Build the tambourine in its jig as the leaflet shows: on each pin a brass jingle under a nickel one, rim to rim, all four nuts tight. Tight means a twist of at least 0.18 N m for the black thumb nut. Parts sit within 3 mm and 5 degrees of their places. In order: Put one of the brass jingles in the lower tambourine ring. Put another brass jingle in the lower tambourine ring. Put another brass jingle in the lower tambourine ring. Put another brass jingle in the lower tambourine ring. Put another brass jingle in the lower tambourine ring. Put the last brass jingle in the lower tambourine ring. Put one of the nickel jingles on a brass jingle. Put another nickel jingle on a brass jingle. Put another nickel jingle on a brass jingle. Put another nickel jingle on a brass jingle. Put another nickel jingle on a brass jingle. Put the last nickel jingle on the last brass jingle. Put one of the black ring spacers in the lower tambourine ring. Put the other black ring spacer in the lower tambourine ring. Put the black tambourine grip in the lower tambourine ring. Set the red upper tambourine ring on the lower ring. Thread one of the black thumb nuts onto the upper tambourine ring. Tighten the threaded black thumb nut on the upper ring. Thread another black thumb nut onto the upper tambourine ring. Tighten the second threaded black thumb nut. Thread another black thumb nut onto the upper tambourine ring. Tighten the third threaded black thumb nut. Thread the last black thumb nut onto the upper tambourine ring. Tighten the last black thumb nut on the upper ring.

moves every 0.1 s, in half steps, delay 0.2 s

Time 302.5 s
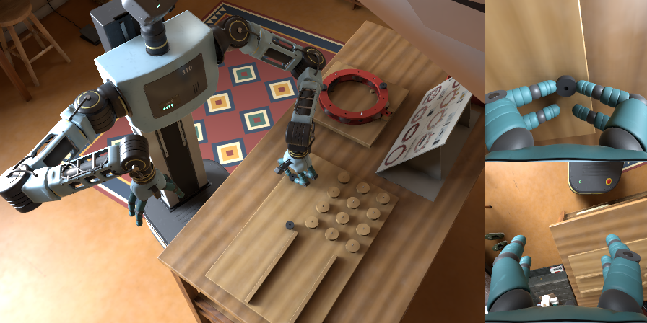C554 R422757406500600500579500561112t519434631i519566631m481566631r481434631e347722403 L521810456500600499437500577020t519518608i519481608m481484606r481516606e532759534

L523402523500422500500
L544404544500398500500e519464523
L566420566500386500500t500497499i500506497m500499501r500501501e524448546
L584446582500380500500i500505497e519448567
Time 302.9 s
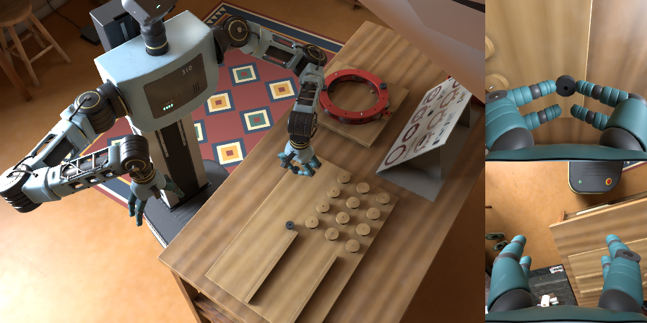C554 R422757406500600500579500561112t519434631i519566631m481566631r481434631e347722403 L523798457500600499419501558020t519517608i519481609m481486605r481514606e533757534

L594468592502380500500m500498501r500502501e511450578
L598486596502380500500i500505498
L599496599502380500500t500497499i500504498
L601500601500380498500
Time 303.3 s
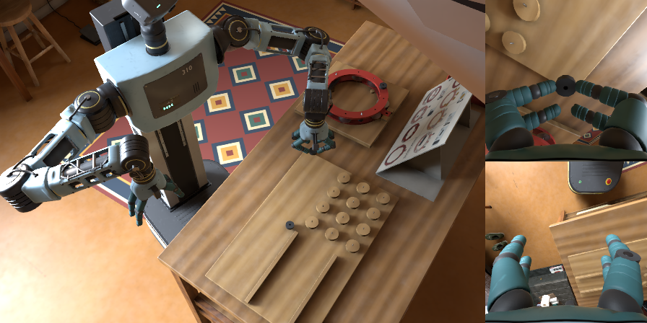C554 R422757406500600500579500561112t519434631i519566631m481566631r481434631e347722403 L535789469500600499400500498020t519518609i519481609m481485606r481515606e537748545

L601500601500378498500t500497498i500505497
L601500601500378498500
L599500601502380498500
L599504601502380498500
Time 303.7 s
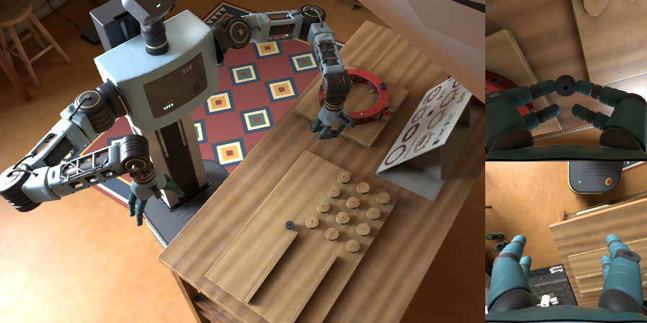C554 R422757406500600500579500561112t519434631i519566631m481566631r481434631e347722403 L551789484500600500422500438020t519518609i519481609m481484606r481516606e535739560

L596510598500384498500i500506497m500501500r500499500
L583518586500394498500
L567526572500412498500
L542522548500442498500
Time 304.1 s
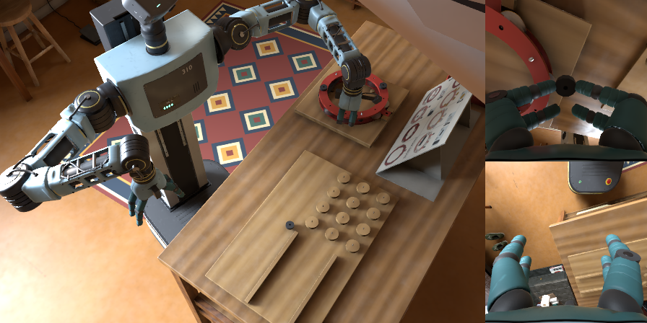C554 R422757406500600500579500561112t519434631i519566631m481566631r481434631e347722403 L567790499500600501475501403020t519518609i519481609m481485606r481515606e533728569

L520514529500468498500
hold
Li500505498m500499501r500501501
hold
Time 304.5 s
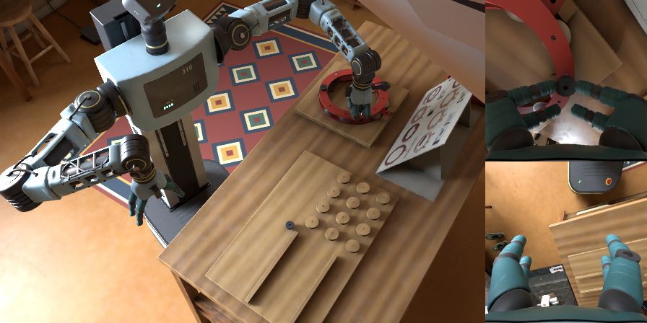C554 R422757406500600500579500561112t519434631i519566631m481566631r481434631e347722403 L574793506500600501507501400020t519518609i519481609m481485606r481515606e532724572

hold
hold
Lt500498499i500505497r500501500
L495500503
hold
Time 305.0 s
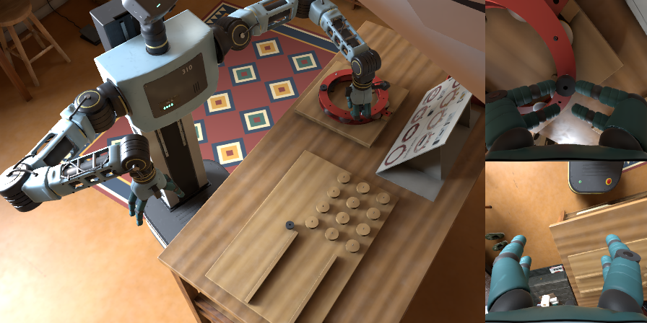C554 R422757406500600500579500561112t519434631i519566631m481566631r481434631e347722403 L574793506500600501508501400020t519518609i519481609m481484607r481515607e531724572

Lt500497499
Lm500500499r500499499
L495502503i500505497
Lt500497498
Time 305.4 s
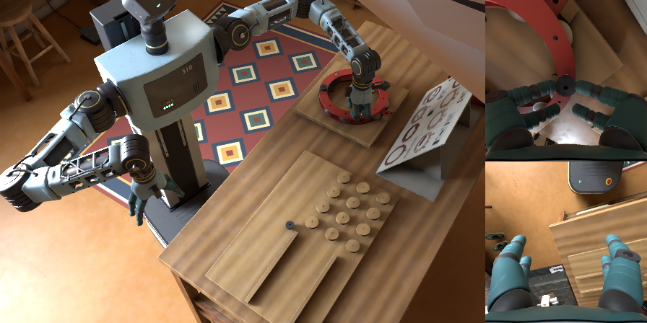C554 R422757406500600500579500561112t519434631i519566631m481566631r481434631e347722403 L574793506500600501508501400021t519518609i519481609m481484607r481516607e531724572

hold
hold
L497504504
L497508504i500506497m500501500
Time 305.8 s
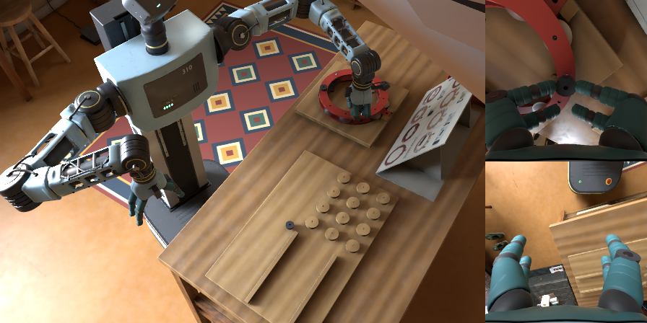C554 R422757406500600500579500561112t519434631i519566631m481566631r481434631e347722403 L574793506500600501508501400020t519518609i519481609m481485606r481515606e531724572

L497516504t500496498r500499500
L497520504
L497520504
L497518506
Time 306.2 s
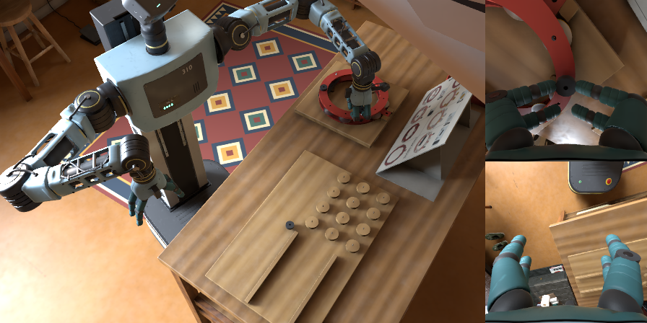C554 R422757406500600500579500561112t519434631i519566631m481566631r481434631e347722403 L574795506500600501508501400020t519518609i519481609m481485606r481515606e532724571

L497512506t500497498i500505497m500499500r500501500
Lt500498500m500499501
hold
Lt500497499
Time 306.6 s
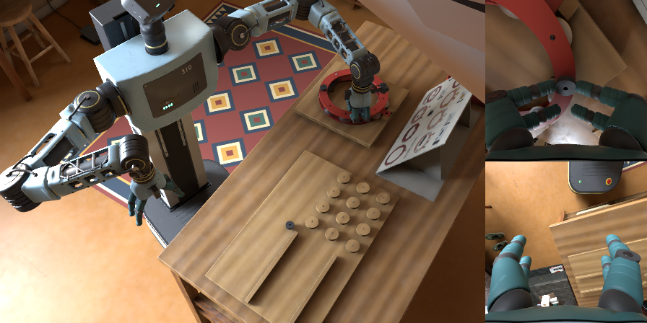C554 R422757406500600500579500561112t519434631i519566631m481566631r481434631e347722403 L574797506501600501508501400020t519518608i519481609m481485606r481515606e532725571

Lm500500499
hold
L495502505500508500500
L496502512500548500500i500505498m500499501
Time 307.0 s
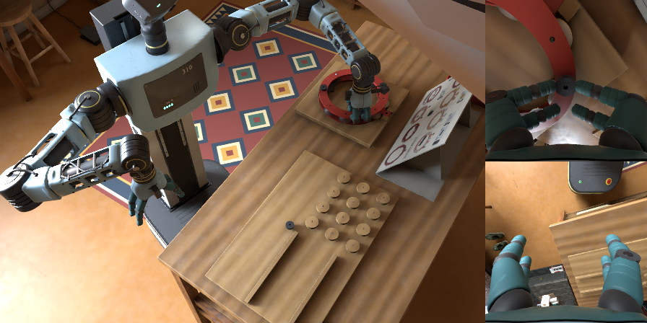C554 R422757406500600500579500561112t519434631i519566631m481566631r481434631e347722403 L574797506500600501508501400020t519518609i519481609m481485607r481515606e532726571

L498500518500596500500
L501500524500634500500i500504498r500501501
L505500525500654500500
L509500523500660500500t500498499
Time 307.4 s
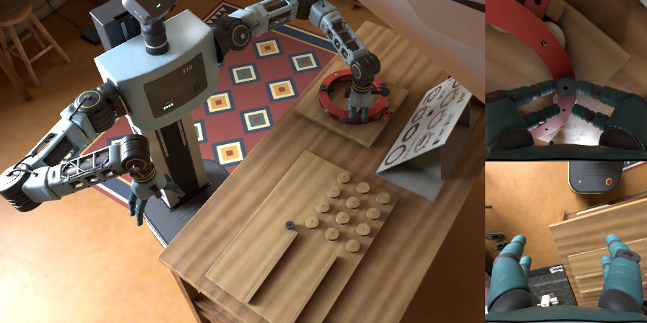C554 R422757406500600500579500561112t519434631i519566631m481566631r481434631e347722403 L574797507500600501480501402020t519518609i519481609m481484607r481516606e532725571

L513502520500662500500
L516500516500662500500
L519500511500662500500
L519500507500662500500
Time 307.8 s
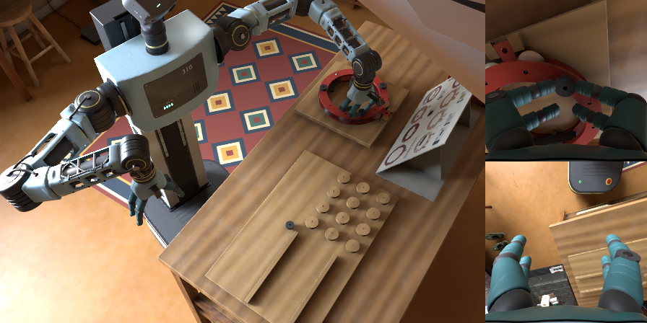C554 R422757406500600500579500561112t519434631i519566631m481566631r481434631e347722403 L576797510501600500413501451021t519517609i519480609m481484607r481516607e531722572

L520500501500662500500m500499500
L519500495498664500500
L516500490498664500500
L512500486498664500500
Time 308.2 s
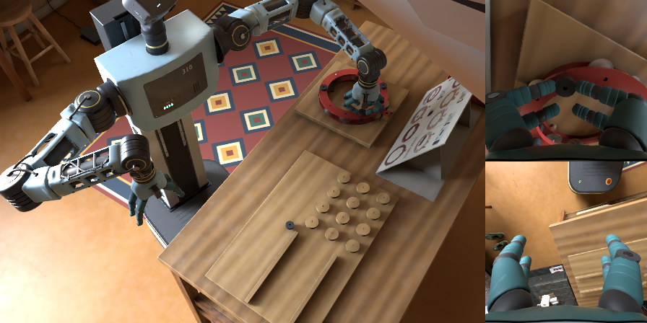C554 R422757406500600500579500561112t519434631i519566631m481566631r481434631e347722403 L580797511500600500406500534021t519517609i519480609m481484607r481516607e531724572

L508500483500662498500m500501500
L503500480500662498500
L497500479500662498500i500505498
L493500479500662498500
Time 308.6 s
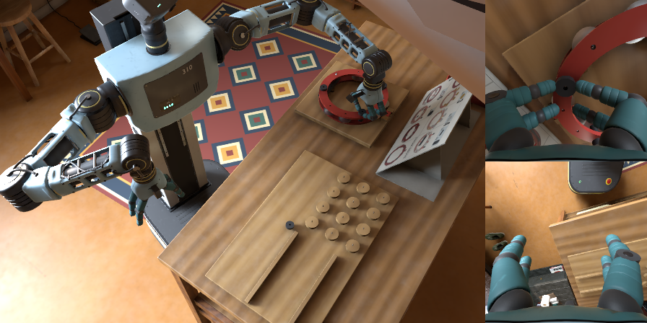C554 R422757406500600500579500561112t519434631i519566631m481566631r481434631e347722403 L583797508499600499467501594021t519518609i519481609m481483607r481516607e533729569

L487500480500662500500
L482500481500662500500
L478500485498662500500
L475500489498662500500
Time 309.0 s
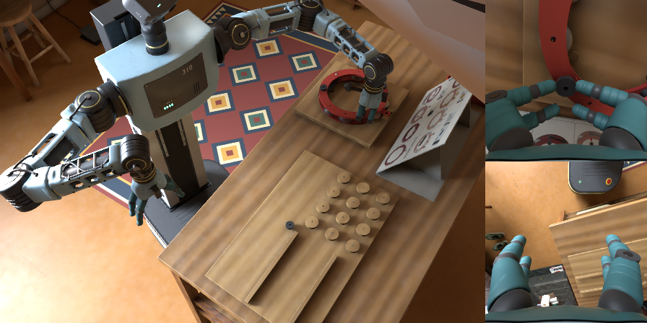C554 R422757406500600500579500561112t519434631i519566631m481566631r481434631e347722403 L583797504499600500551501586021t519518609i519481609m481484607r481516607e534733567

L473498494498662498500
L472498500500662498500
L471500504500662498500
L472500510500662500500
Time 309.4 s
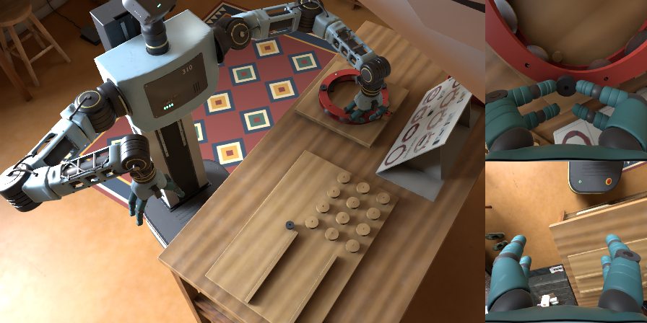C554 R422757406500600500579500561112t519434631i519566631m481566631r481434631e347722403 L580797502499600500599501516021t519518609i519481609m481484607r481516607e534734566

L474500513500654500500
L482500514500612500500
L489500509500566500500
hold
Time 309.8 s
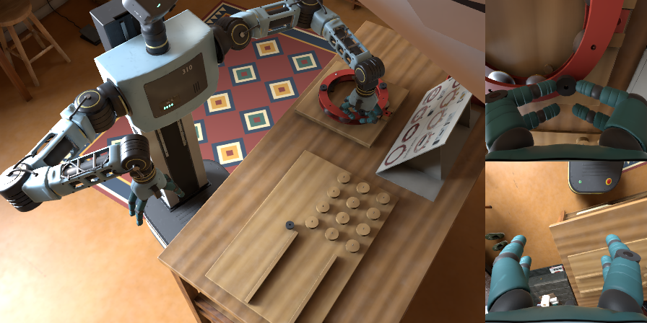C554 R422757406500600500579500561112t519434631i519566631m481566631r481434631e347722403 L576797503500600501577501436021t519518609i519481609m481484607r481516607e533731568

hold
L495498503i500504498m500499500
hold
Lt500498499i500503498
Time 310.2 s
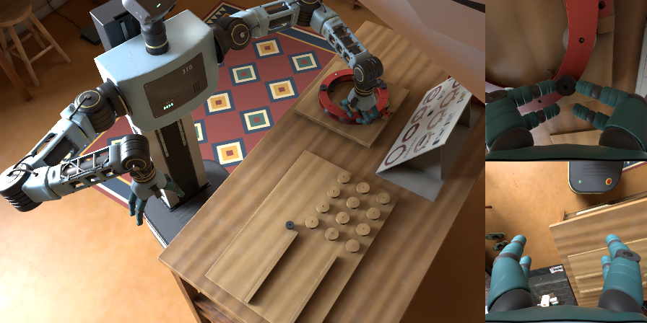C554 R422757406500600500579500561112t519434631i519566631m481566631r481434631e347722403 L575797503500600501563501423021t519518609i519481610m481484607r481516607e533730569

L495500503t500499500i500501499m500501500
Lt500501500i500499500m500499500r500501500
Lt500503500i500497500m500497500r500503500
Lt500505500i500495500m500495500r500506500
Lt500506500i500494500m500494501r500507501
Li500497500m500495502r500505502
Lt500502500m500496502r500504502
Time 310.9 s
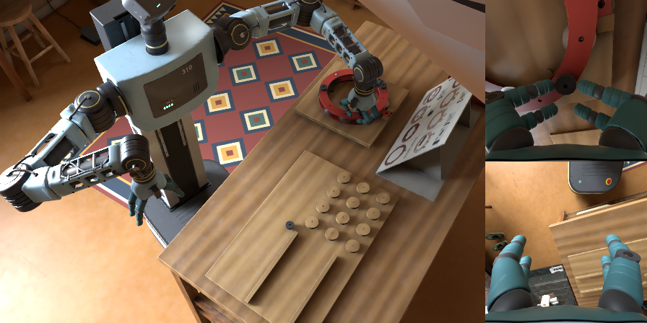C554 R422757406500600500579500561112t519434631i519566631m481566631r481434631e347722403 L575797503500600501563501423029t519522609i519477610m481480607r481520607e533730569

L497500504498492500500r500502501
L502498500498450500500
L509494495500402500500
L515496494500362500500
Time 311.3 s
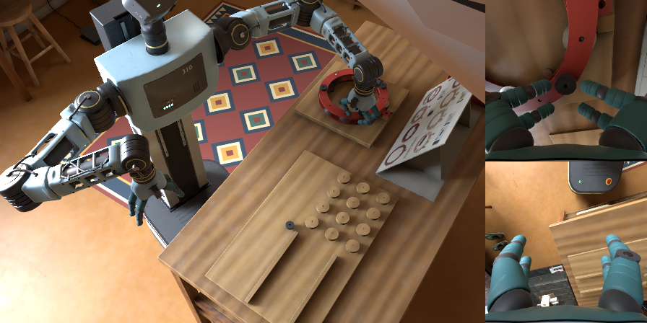C554 R422757406500600500579500561112t519434631i519566631m481566631r481434631e347722403 L575797503500600501565501424034t519525609i519475610m481476609r481524609e533730569

L519498495500344500500e513542461
L520500501500338500500
L522500505500336498500
L521500511500334498500
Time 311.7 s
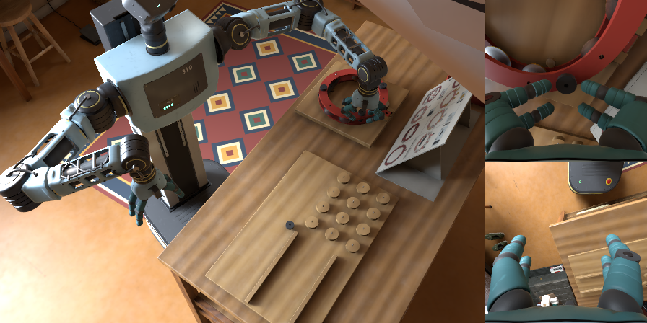C554 R422757406500600500579500561112t519434631i519566631m481566631r481434631e347722403 L578796502499600501599501484034t519525609i519475610m481476609r481525609e533733567

L518502517500334498500
L515502522500334500500
L510500528500334500500
L506500529500334500500
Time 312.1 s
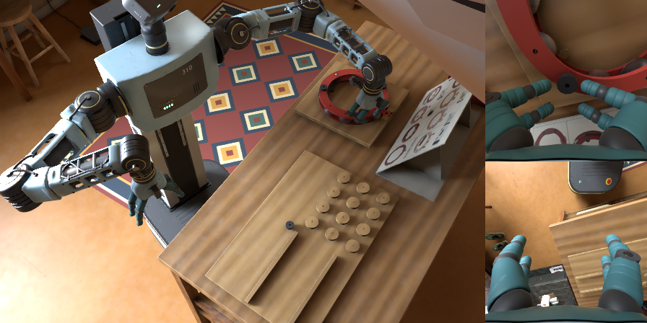C554 R422757406500600500579500561112t519434631i519566631m481566631r481434631e347722403 L582796503499600500575501566034t519525609i519475610m481476609r481525609e534734566

L500500530500334500500
L494500531500334498500
L490500531500334498500
L484500528500334498500
